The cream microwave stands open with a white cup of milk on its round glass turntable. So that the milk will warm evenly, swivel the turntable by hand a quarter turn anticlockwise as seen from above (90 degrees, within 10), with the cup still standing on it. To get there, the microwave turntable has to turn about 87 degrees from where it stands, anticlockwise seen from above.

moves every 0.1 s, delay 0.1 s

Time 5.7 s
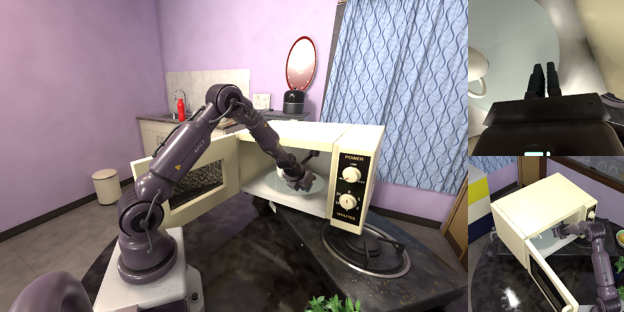C521 R565596414558571539560495420030e490512363

R476484482500499500540
R468483478500498500540
R463482476500498500525
R461481475499498500500
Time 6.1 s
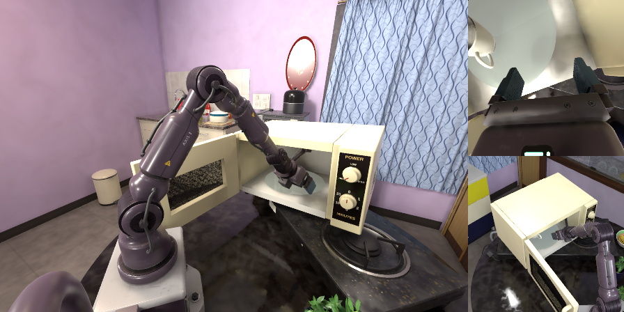C521 R553589405557571541562495422094e479502355

R461479476499498500500
R464479479500498500500
R474484485
R485490491499499501500
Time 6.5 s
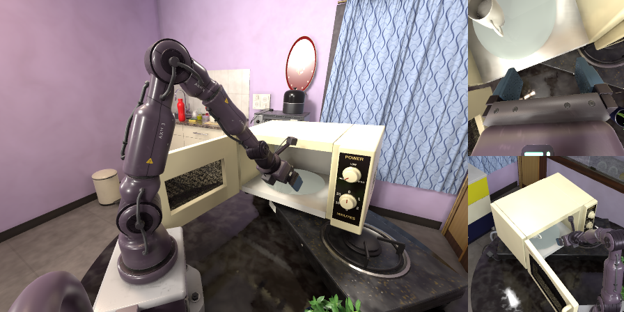C521 R538580395557571542564495423094e464495344

R490493495
R492493495
R492494497500499500500
R496497498
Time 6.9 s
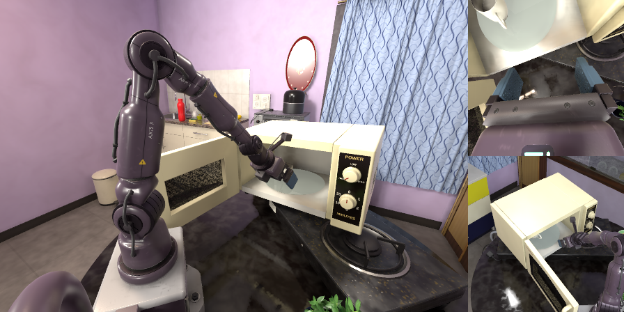C521 R534577393556572542564494424094e460494339

hold
hold
hold
hold
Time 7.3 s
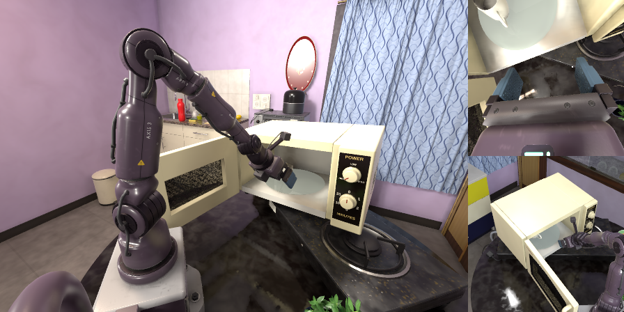C521 R534577393556572542565494424094e461494338

hold
hold
hold
hold
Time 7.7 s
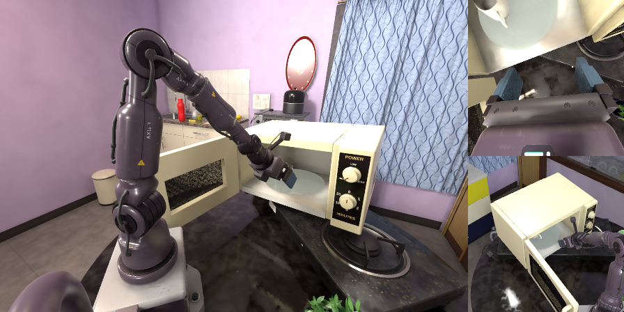C521 R534577393556572542565494424094e461494338

hold
hold
hold
hold
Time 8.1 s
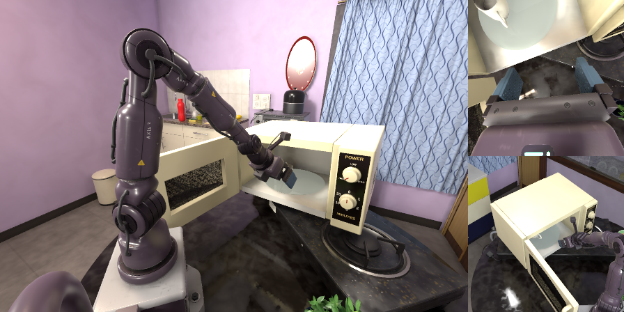C521 R534577393556572542565494424094e461494338

done
